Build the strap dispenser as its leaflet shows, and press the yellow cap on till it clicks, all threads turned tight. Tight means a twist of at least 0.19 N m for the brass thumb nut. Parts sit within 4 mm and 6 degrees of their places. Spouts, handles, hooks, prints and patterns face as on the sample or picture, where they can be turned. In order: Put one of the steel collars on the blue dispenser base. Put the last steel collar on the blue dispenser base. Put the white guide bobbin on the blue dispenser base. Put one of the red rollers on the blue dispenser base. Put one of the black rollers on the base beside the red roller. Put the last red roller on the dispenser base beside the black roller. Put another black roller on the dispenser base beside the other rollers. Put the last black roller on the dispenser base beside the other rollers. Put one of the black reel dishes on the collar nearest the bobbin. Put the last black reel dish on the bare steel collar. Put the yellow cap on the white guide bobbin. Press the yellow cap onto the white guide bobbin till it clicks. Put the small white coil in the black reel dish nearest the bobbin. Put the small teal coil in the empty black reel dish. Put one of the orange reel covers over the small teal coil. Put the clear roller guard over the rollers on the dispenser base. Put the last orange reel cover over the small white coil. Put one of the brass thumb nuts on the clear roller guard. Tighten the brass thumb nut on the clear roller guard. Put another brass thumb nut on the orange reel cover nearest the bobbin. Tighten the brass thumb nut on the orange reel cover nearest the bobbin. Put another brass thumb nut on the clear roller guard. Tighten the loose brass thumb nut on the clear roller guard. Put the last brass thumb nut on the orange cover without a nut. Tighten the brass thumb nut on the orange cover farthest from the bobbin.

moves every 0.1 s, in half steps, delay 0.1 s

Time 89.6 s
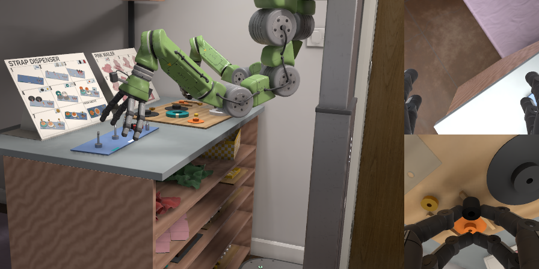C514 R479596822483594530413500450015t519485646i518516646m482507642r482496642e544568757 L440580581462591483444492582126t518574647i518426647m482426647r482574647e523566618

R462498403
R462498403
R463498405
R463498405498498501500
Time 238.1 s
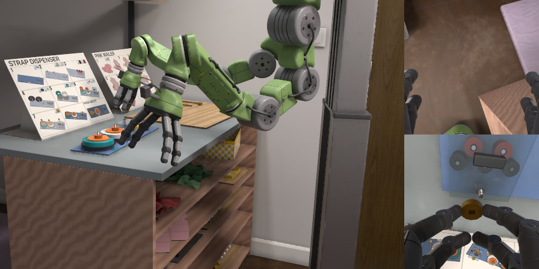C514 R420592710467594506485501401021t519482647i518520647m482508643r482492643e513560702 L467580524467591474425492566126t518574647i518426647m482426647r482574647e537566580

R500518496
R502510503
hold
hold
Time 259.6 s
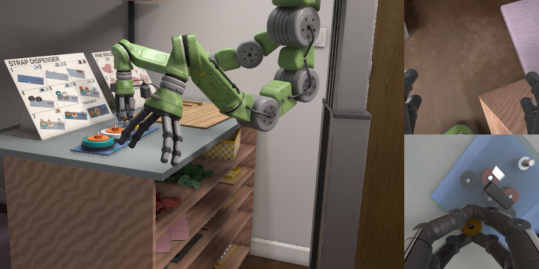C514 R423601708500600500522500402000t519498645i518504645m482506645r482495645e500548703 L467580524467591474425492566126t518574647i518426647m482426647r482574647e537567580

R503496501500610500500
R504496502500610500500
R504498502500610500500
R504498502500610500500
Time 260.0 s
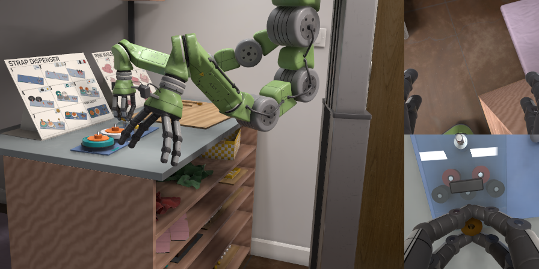C514 R423601708500600500442500418000t519498645i518504645m482506645r482495645e500549703 L466580524467591474425492566126t518574647i518426647m482426647r482574647e537567580

R504496502500610500500
R504498502500610500500
R504498502500610500500
R504496502500610500500
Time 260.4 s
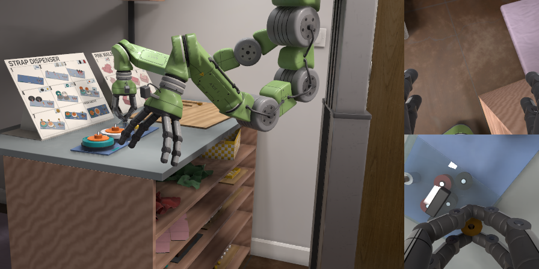C514 R423601708500600500401500488000t519498645i518504645m482506645r482495645e499550703 L467580524467591474425492566126t518574647i518426647m482426647r482574647e537567580

R504498502501610502500
R506498501501604502500t499506498r500510495
R506496501498578501500t499501499i500495497m500495497r500505497
R504498502498548501500t499492501i500505500m500503500r500496500
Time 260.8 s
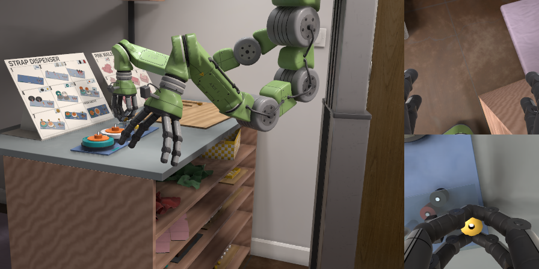C514 R423601708500600500418500558000t519498645i518504645m482507645r482495645e500550703 L466580524467591474425492566126t518574647i518426647m482426647r482574647e537567580

R504498502500524500500t499486501i500511501m500509501r500490501
Rt499486502i500513502m500509502r500489502
Rt499490501i500511501m500508501r500490501
Rt500497501i500505501r500496501
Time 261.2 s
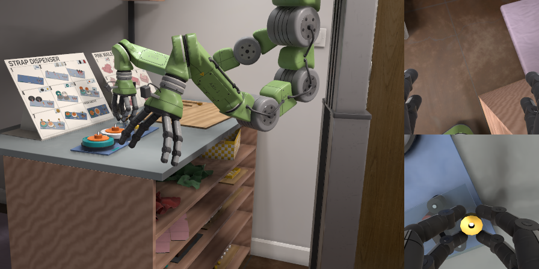C514 R423601708500600500425500566017t518483647i518516646m482515647r482484647e500550703 L467580524467591474425492566126t518574647i518426647m482426647r482574647e537567580

Ri500501500m500501500r500499500
R503498501t500501500i500499500r500501500
R503498501498492501500
R502496499498478501500
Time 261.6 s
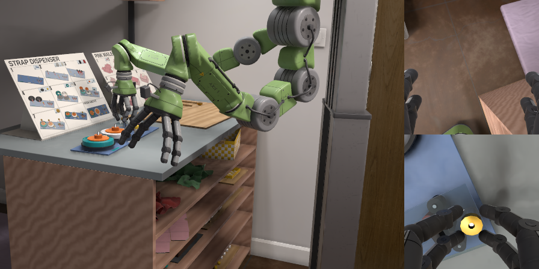C514 R423601708500600500423500564018t518483647i518517647m482516647r482483647e500550703 L467580524467591474425492566126t518574647i518426647m482426647r482574647e537567580

R503496501500452500500
R503496501500418500500
R503498501500396500500
R501498502500392500500
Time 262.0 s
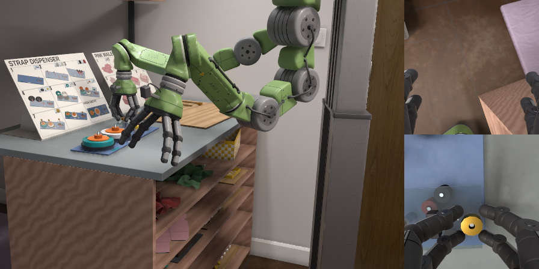C514 R423601708500600500401500514018t518483647i518517647m482516647r482483647e499550703 L467580524467591474425492566126t518574647i518426647m482426647r482574647e537567580

R503498501500390500500
R504498502500390500500
R504498502500390500500
R503500501500392500500
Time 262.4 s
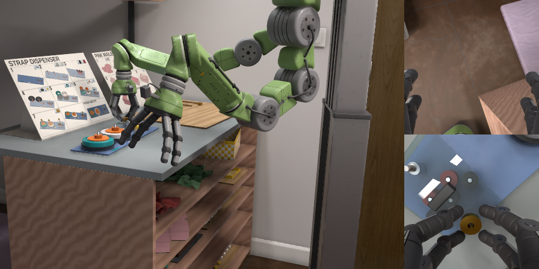C514 R423601708500600500423500436018t518483647i518517647m482516647r482483647e499549703 L467580524467591474425492566126t518574647i518426647m482426647r482574647e537567580

R503498501500390500500
R503498501500390500500
R504498502500390500500
R504498502500390500500
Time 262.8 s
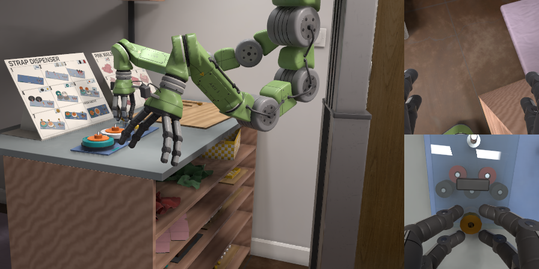C514 R423601708500600500496500400018t518483647i518517647m482516647r482483647e499547703 L467580524467591474425492566126t518574647i518426647m482426647r482574647e537567580

R503498501500390500500
R503498501500390500500
R503500501500390500500
R503498501500392500500
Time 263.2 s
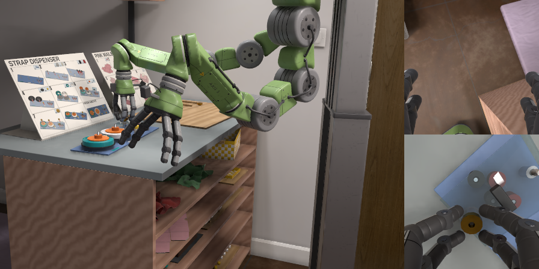C514 R423601708501600500571500430018t518483647i518517647m482516647r482483647e499545703 L467580524467591474425492566126t518574647i518426647m482426647r482574647e537567580

R503498501500392500500
R504498502500390500500
R506498501500390500500
R504498502500390500500
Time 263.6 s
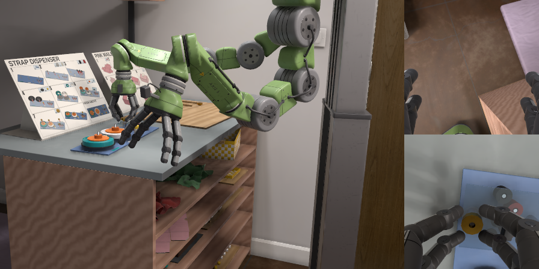C514 R423601708501600501600499505018t518483647i518517647m482516647r482483647e500543703 L467580524467591474425492566126t518574647i518426647m482426647r482574647e537567580

R503498501498390501500
R503498501498390501500
R504500502501390502500
R503498501500390500500
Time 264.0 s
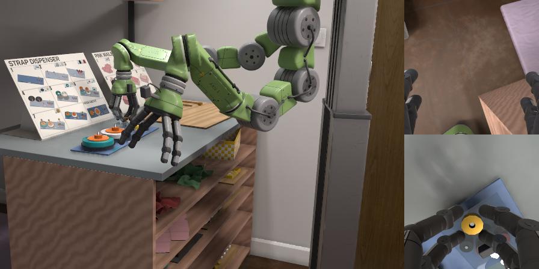C514 R423601708500600501563500578018t518483647i518517647m482516647r482483647e501541703 L467580524467591474425492566126t518574647i518426647m482426647r482574647e537567580

R503498501500390500500t500505500i500495500m500495500r500505500
R501498502500390500500
R504500502500416500500t500505500i500495500m500495500r500505500
R503496501498460501500t500505500i500495500m500495500r500506500
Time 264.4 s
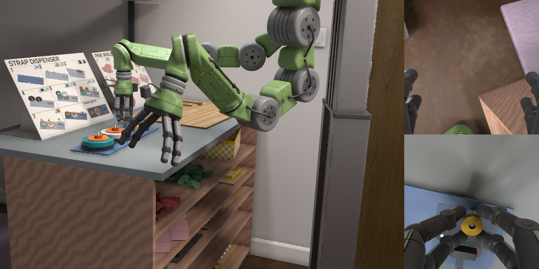C514 R423601708500600500492500600008t518488647i518512647m482512647r482488647e500538703 L467580524467591474425492566126t518574647i518426647m482426647r482574647e537567580

Rt500505500i500495500m500495500r500505500
R504498502500500500500t500505500i500495500m500494500r500506500
Rt500505500i500495500m500494500r500505500
Rt500504498i500494497m500493497r500507497
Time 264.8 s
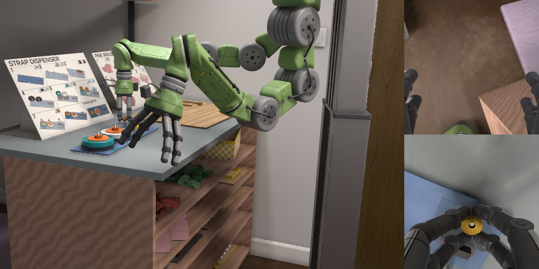C514 R423601708500600500488500599000t518493647i518508647m482508648r482493647e501538703 L467580524467591474425492566126t518574647i518426647m482426647r482574647e537567580

Rt500509496i500488494m500487494r500513494
R503500501500524500500t500512495i500484493m500483492r500517492
R501498502500566500500t500511495i500484493r500514493
R503496501500594500500
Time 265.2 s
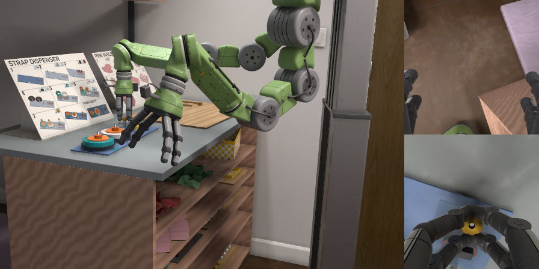C514 R423601708500600500511500599000t519497646i518504646m482503646r482497645e500539703 L467580524467591474425492566126t518574647i518426647m482426647r482574647e537567580

R503496501501604502500r500513494
R502498499501604502500t499509495i500486492m500485492r500514492
R503498501500604500500t499511494i500484491m500484491r500516491
R503496501498588501500i500483491m500483490
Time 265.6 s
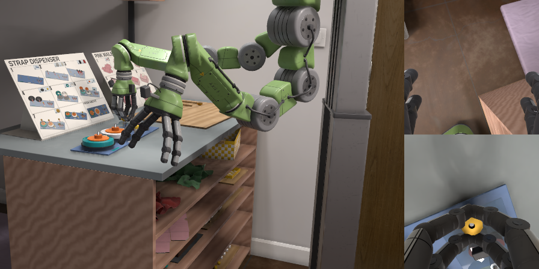C514 R423601708500600501578500562000t520497646i518504646m482503646r482498645e500542703 L467580524467591474425492566126t518574647i518426647m482426647r482574647e537567580

R503496501500560500500t499512494i500482491m500482490r500517491
R503496501500542500500
R503498501500536500500
R503498501500534500500t499510495i500484492m500484492r500515492
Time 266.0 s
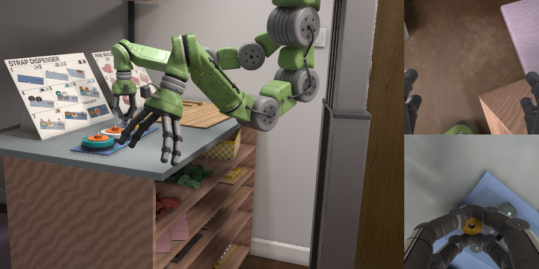C514 R423601708500600500596500529000t520498646i518504646m482503646r482498645e500543703 L467580524467591474425492566126t518574647i518426647m482426647r482574647e537567580

R503496501500534500500t499508496i500487493m500487493r500512494
R503498501500550500500
R503498501500578500500
R503498501501596502500r500513494
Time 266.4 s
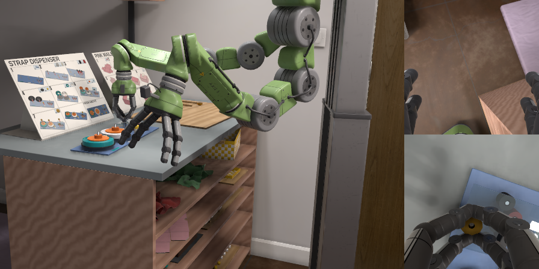C514 R423601708501600500599499487000t520497646i518504646m482504646r482498646e500544703 L467580524467591474425492566126t518574647i518426647m482426647r482574647e537567580

R503498501500602500500t499507496i500488494m500488494r500511494
R503498501500604500500t499510495i500484492m500484492r500515492
R503498501500604500500t499512494i500483491m500482491r500517491
R503498501500604500500i500482490m500481490r500517490
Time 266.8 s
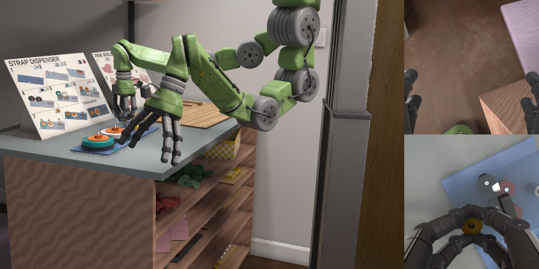C514 R423601708501600500562500421000t520497646i518503646m482504646r482498646e500546703 L467580524467591474425492566126t518574647i518426647m482426647r482574647e537567580

R503498501500604500500
R503498501500604500500
R503498501500606500500
R503498501500604500500
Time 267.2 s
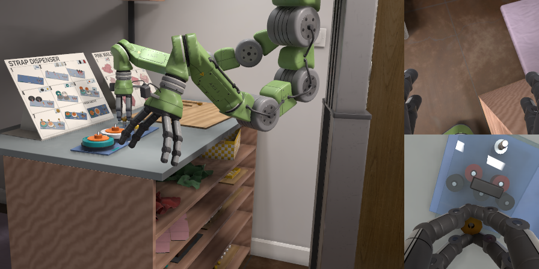C514 R423601708501600500487500401000t520497646i518503646m482504646r482498645e499547703 L467580524467591474425492566126t518574647i518426647m482426647r482574647e537567580

R503498501501604502500
R503498501501604502500
R503498501498604501500
R503498501498604501500
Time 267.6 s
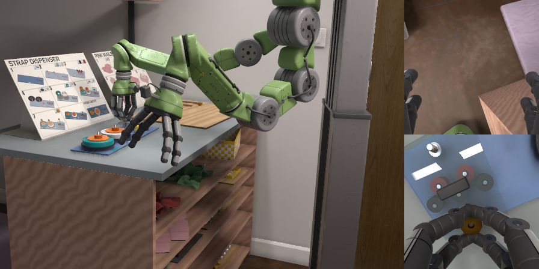C514 R423601708500600500420500440000t520496646i518503646m482504646r482498645e499549703 L467580524467591474425492566126t518574647i518426647m482426647r482574647e537567580

R503498501500604500500
R504498500500604500500
R504498500500606500500
R503498501500606500500
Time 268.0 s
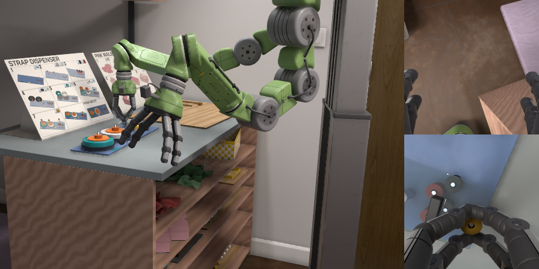C514 R423601708500600500401500515000t520497646i518503646m482504646r482498645e499550703 L467580524467591474425492566126t518574647i518426647m482426647r482574647e537567580

R502498499500604500500
R502498499501580502500
R502498499501538502500
hold
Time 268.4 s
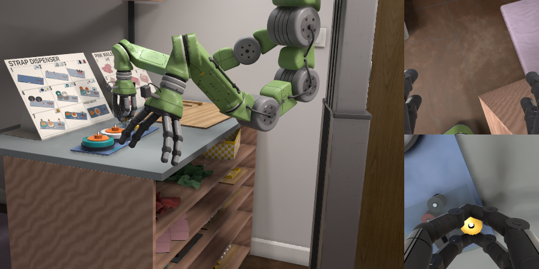C514 R423601708500600500424500565000t520496646i518503646m482504646r482498645e499550703 L467580524467591474425492566126t518574647i518426647m482426647r482574647e537567580

hold
R503498501500500500500
hold
hold
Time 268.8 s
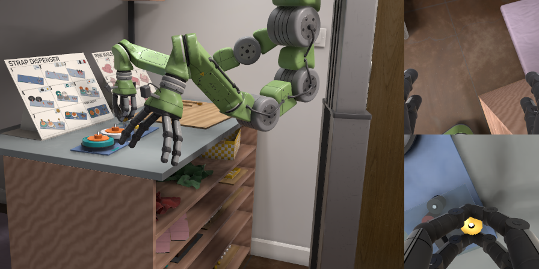C514 R423601708500600500425500566000t520496646i518503646m482504646r482498645e499550703 L467580524467591474425492566126t518574647i518426647m482426647r482574647e537567580

hold
R503498501500500500500
hold
Rm500481489
Rt499512493i500483491m500482490r500516491
Rt499511493i500484491r500515491
R503498501500498500500t499507494i500488492m500487491r500511492
R503496501498494501500t499497497i500501497m500500496r500499497
Rt499486500i500514501m500513500r500485501
Rt499482502i500518503m500518502r500481503
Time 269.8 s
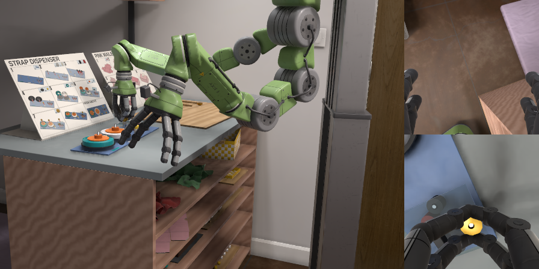C514 R423602708500600499423500564000t520495644i518504644m482504644r482497643e500550703 L466580524467591474425492566126t518574647i518426647m482426647r482574647e537567580

Rt499485502i500518503m500518503r500481503
Rt500495501i500508501m500508501r500490501
Rt500501500i500501500m500501500r500498500
Rt500503500i500498500m500498500r500503500
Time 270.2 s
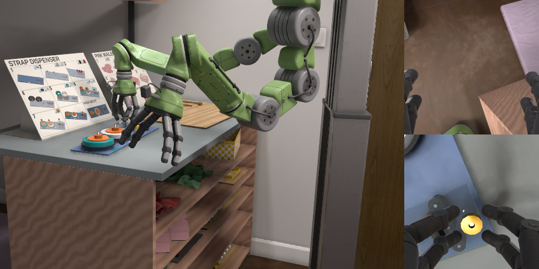C514 R423601708500600499423500564026t519479646i518521647m482521647r482478646e500550703 L467580524467591474425492566126t518574647i518426647m482426647r482574647e537567580

R503498501i500497500m500497500
Rt500502501r500503500
Ri500498500m500498500r500502500
Rr500502500
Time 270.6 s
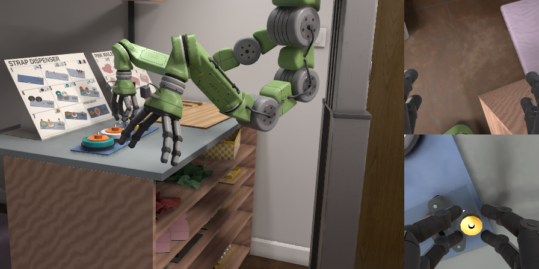C514 R423601708500600499423500564020t519482647i518518647m482518646r482481646e499550703 L467580524467591474425492566126t518574647i518426647m482426647r482574647e537567580

R504500502500498500500t500501500i500499500m500499500
R504500502500490500500m500499500
R504498502502476499500i500499500
R504498502502448499500t500501500m500499500r500501500
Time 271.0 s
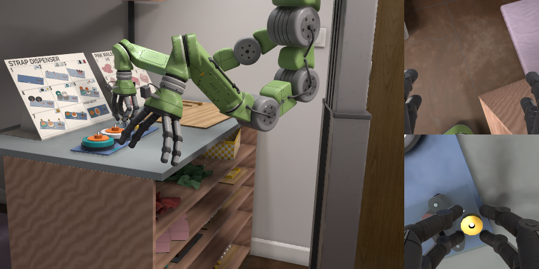C514 R423601708500600500418500557019t519483647i518517647m482517646r482483646e499550703 L467580524467591474425492566126t518574647i518426647m482426647r482574647e537567580

R503498501500416500500
R503498501500398500500
R501498502500392500500
R504498502500390500500
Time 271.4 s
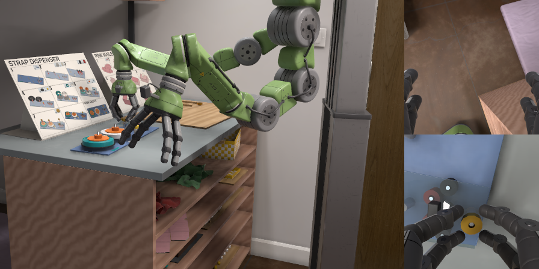C514 R423601708500600500401500489017t519484647i518517647m482517646r482483646e499549703 L467580524467591474425492566126t518574647i518426647m482426647r482574647e537567580

R504498502498390501500
R504500502500390500500
R503498501500390500500
R503498501500390500500
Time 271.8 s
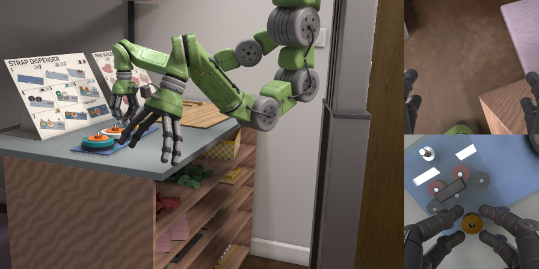C514 R423601708500600500441500419017t519484647i518517647m482517646r482483646e500549703 L467580524467591474425492566126t518574647i518426647m482426647r482574647e537567580

R503498501500390500500
R503498501500390500500
R503498501500390500500
R504498502500390500500
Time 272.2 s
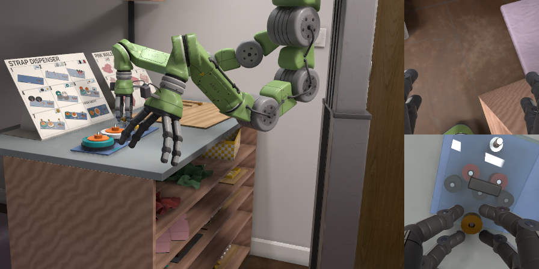C514 R423601708500600500521500402017t519484647i518517647m482517646r482483646e500547703 L467580524467591474425492566126t518574647i518426647m482426647r482574647e537567580

R504498502500390500500
R503500501500392500500
R503498501500390500500
R503498501500390500500
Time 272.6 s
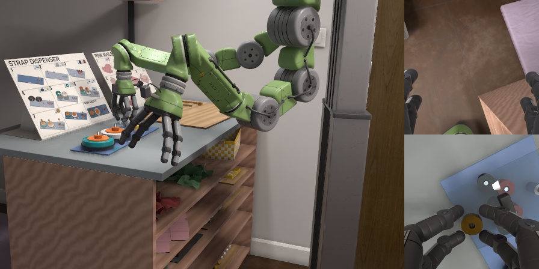C514 R423601708501600500587499450017t519484647i518517647m482517646r482483646e500545703 L467580524467591474425492566126t518574647i518426647m482426647r482574647e537567580

R503498501500390500500
R503498501500390500500
R504498502498390501500
R504498502498392501500
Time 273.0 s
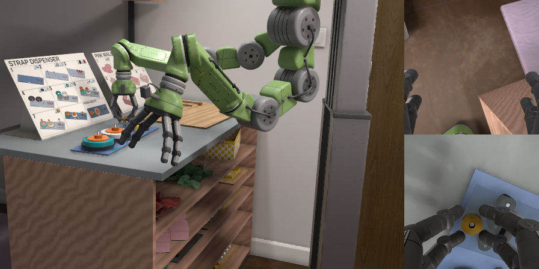C514 R423601708501600500595500531017t519484647i518517647m482517646r482483646e500543703 L467580524467591474425492566126t518574647i518426647m482426647r482574647e537567580

R504498502500392500500
R503498501500390500500
R503498501500390500500t500501500
R503498501500390500500t500505500i500495500m500495500r500504500
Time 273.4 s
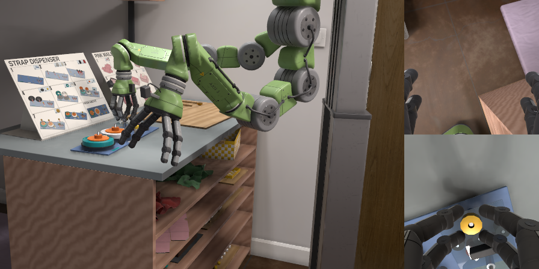C514 R423601708501600500542499591017t519484647i518517647m482517646r482483646e500540703 L467580524467591474425492566126t518574647i518426647m482426647r482574647e537567580

R503498501498392501500
R503498501498420501500t500505500i500495500m500495500r500504500
R504500502500464500500t500505500i500495500m500495500r500505500
Rt500505500i500495500m500495500
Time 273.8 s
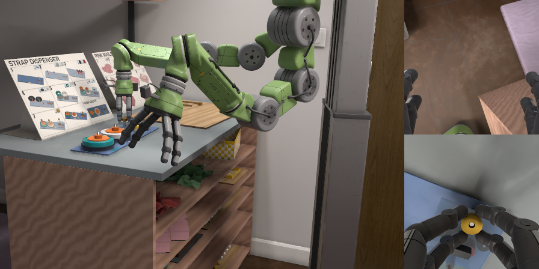C514 R423601708500600500486500599005t519490647i518511647m482511647r482488646e500537703 L467580524467591474425492566126t518574647i518426647m482426647r482574647e537567580

Rt500505500i500495500m500495500r500505500
Rt500504500i500494500m500495500r500505500
Rr500505500
Rt500504498i500494498m500495498r500505498
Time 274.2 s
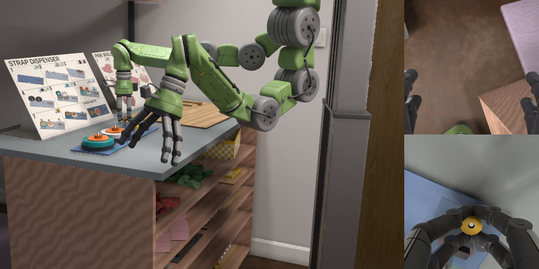C514 R423601708501600500486500599000t519493648i518507648m482507647r482492647e500537703 L467580524467591474425492566126t518574647i518426647m482426647r482574647e537567580

R503498501500528500500t500511495i500486493m500487494r500512494
R503498501500572500500t500515493i500479489m500480490r500519490
R503498501501600502500i500481490m500482491r500517491
R503498501501606502500i500481490m500483491r500515492
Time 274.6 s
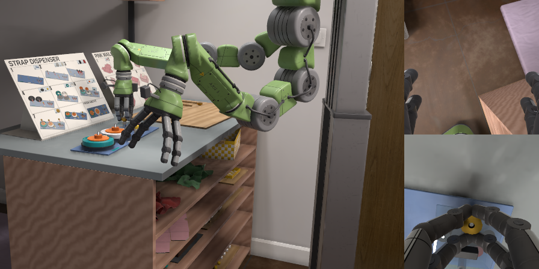C514 R423601708501600500531499595000t520497646i518504646m482503646r482497645e500540703 L467580524467591474425492566126t518574647i518426647m482426647r482574647e537567580

R503496501500608500500m500485492
R501496502498608501500r500513493
R501498502498608501500t498513493i500481490m500483490r500516492
R501496502500608500500m500482490
